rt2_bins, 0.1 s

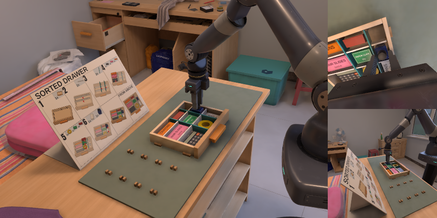R 487 -271 72, 0 0 -100, -29 -96 0, 32. Base. Camera 284 801 741, 26 -81 -53, -96 -26 -7

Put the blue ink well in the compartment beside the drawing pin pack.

0 127 129 139 128 128 128 181 128 128 128
